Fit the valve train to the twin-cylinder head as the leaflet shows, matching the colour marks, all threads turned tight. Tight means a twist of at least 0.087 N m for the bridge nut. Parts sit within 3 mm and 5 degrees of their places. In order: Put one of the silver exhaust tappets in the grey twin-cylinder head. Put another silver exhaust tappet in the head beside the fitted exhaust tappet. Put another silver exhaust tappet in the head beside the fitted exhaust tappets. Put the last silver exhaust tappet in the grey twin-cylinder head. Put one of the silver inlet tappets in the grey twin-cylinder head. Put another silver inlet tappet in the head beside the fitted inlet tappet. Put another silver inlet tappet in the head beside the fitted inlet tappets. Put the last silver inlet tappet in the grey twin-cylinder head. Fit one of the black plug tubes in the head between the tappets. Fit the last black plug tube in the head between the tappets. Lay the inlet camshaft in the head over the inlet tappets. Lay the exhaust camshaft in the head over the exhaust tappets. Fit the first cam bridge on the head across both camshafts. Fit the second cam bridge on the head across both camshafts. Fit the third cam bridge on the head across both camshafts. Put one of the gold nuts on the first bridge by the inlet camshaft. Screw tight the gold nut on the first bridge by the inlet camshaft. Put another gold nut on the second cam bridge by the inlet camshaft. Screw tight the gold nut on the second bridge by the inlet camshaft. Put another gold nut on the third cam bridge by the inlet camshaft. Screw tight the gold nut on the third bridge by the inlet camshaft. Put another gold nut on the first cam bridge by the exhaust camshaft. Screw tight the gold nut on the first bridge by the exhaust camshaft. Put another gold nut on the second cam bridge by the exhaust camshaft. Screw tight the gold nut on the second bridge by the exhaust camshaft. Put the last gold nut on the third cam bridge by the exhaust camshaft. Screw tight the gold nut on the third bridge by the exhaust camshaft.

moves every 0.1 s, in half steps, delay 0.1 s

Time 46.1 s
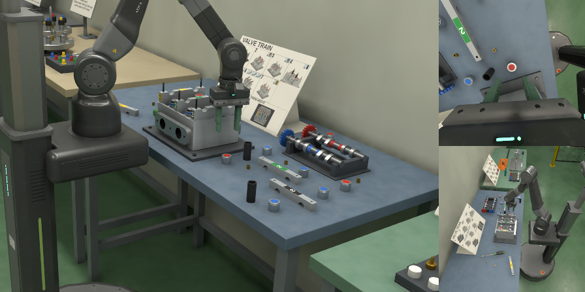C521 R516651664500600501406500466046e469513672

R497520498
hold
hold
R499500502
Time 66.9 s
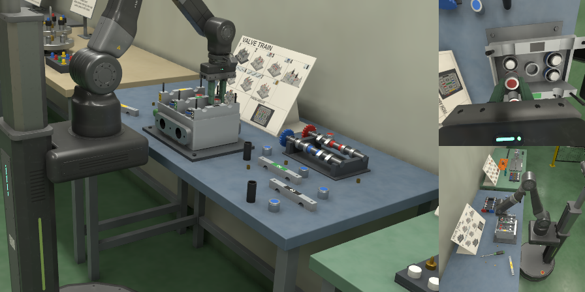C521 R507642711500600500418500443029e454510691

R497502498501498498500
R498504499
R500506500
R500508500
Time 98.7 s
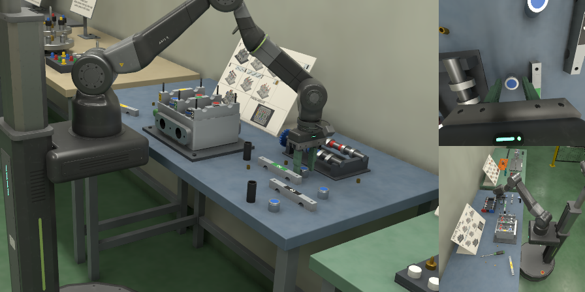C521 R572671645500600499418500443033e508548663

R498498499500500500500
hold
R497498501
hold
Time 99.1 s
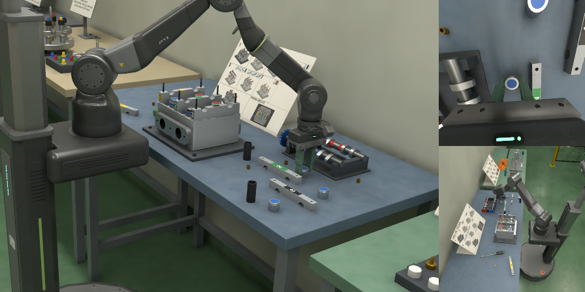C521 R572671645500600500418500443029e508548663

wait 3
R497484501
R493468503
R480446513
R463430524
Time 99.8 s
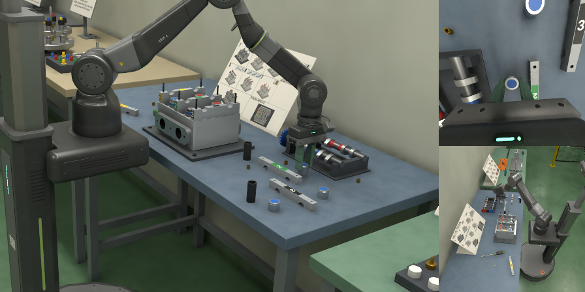C521 R571667646500600500418500443029e506546663

R447424537
R434428545
R427434550
R423438552
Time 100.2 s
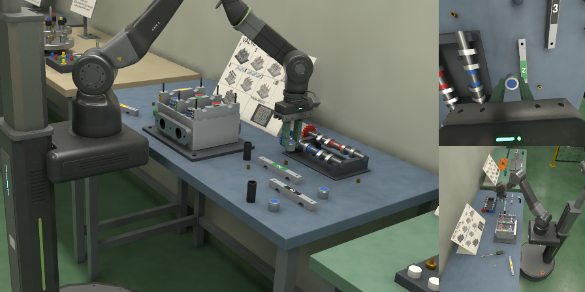C521 R558650655501600500418500443029e491528668

R420442553
R419446554
R418448556
R418450556
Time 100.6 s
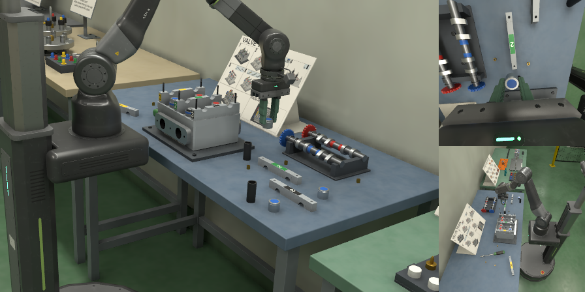C521 R543640665501600500418500443029e478519672

R418454556
R417458558
R414460558
R414462558
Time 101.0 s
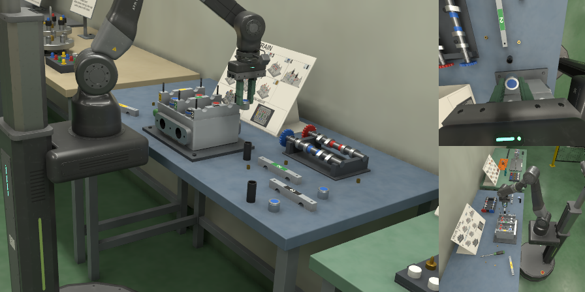C521 R523629679501600500418500443029e455507675

R413466560
R413470560
R411474559
R410480560
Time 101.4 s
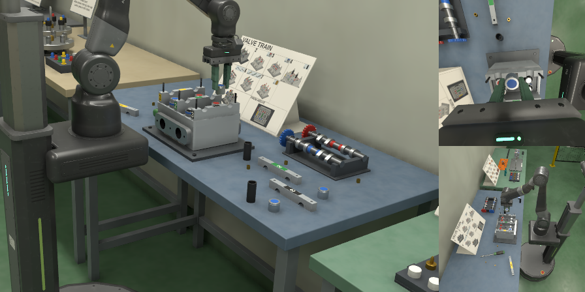C521 R504623692501600499418500443029e437503674

R412490562
R412500562
R415518559
R424536553
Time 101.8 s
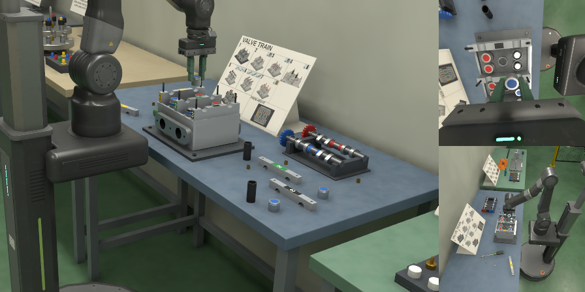C521 R485623705501600499418500443029e427501672

R449556538
R471568522
R488556511
R495534504
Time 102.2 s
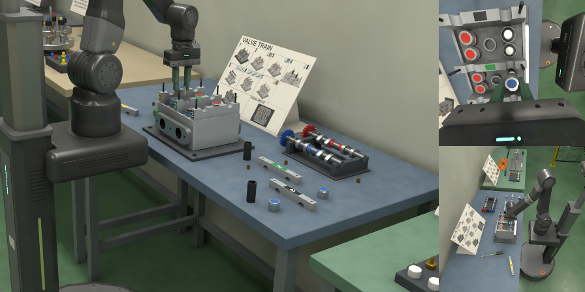C521 R478636711500600500418500443029e432503680

R498516499
R501508498
R500504500
hold
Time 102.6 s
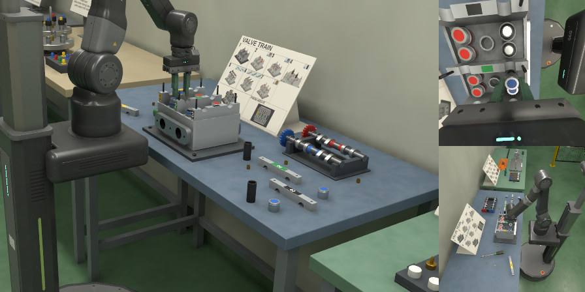C521 R478638711500600500418500443029e434503683

hold
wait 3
R501500498
R502500497
R501500498
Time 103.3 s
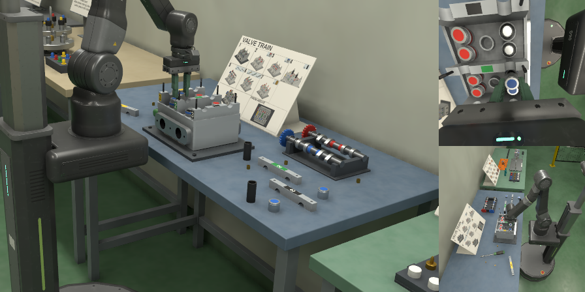C521 R478638710500600500418500443029e434503683

hold
hold
R500502500
R500506500
R500510500500502500500
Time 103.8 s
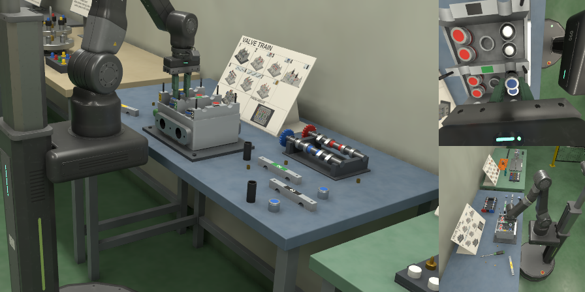C521 R478639711500600500418500443029e434503683

R498510499
R499510497
R499510497
R501508498
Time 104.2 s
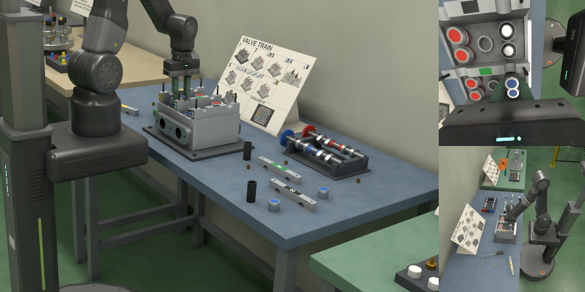C521 R478641710500600500418500443029e436504685

hold
hold
R497502501
R499502502
R502500501
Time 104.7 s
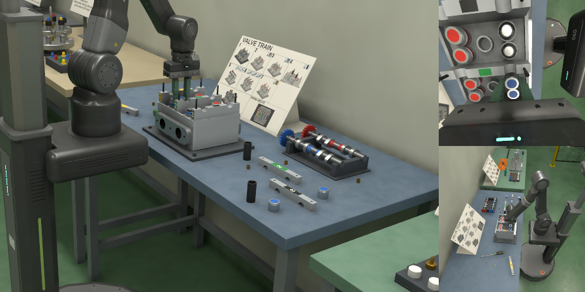C521 R478642711500600500418500443029e437504686

R501500498
R498500499
R497502498
R498504499
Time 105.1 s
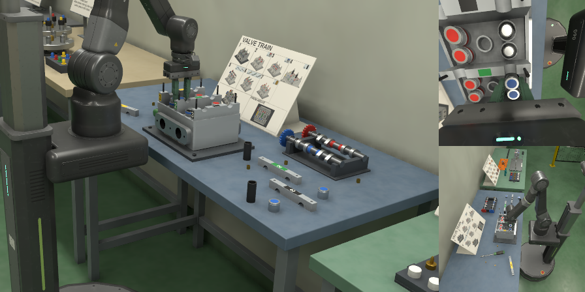C521 R478642711500600500418500443029e437504686

R500508500
R500508500
R501508498
R501506498
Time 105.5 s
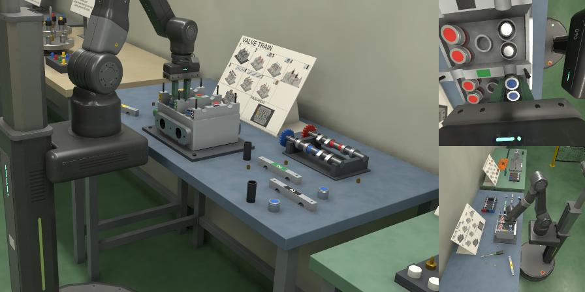C521 R478644711500600500418500443029e438505688

R498506499
hold
hold
hold
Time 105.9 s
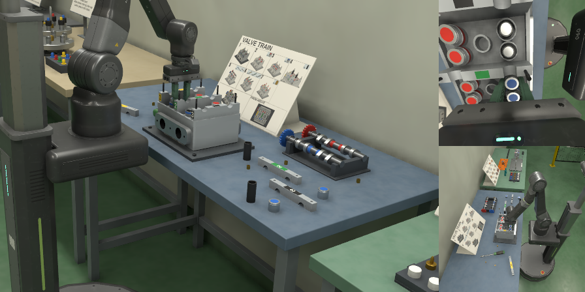C521 R478645710500600500418500443029e439505689

R500500500500500500510
R500500500500500500509
hold
hold
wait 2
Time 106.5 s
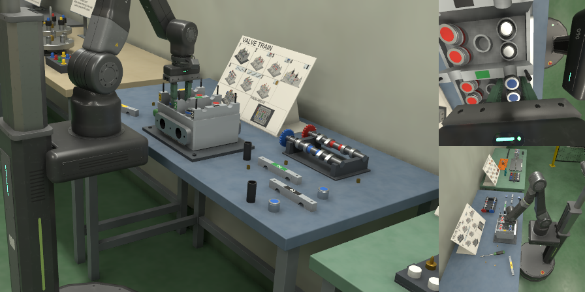C521 R478645711500600500418500443038e439506689

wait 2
R498484499
R498468499
R499452497
R502442497
R507434486
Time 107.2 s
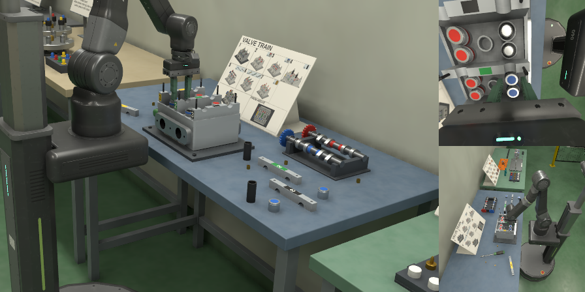C521 R478638710500600500418500443038e432503681

R515436469500500500508
R530446443
R544460422
R552476407
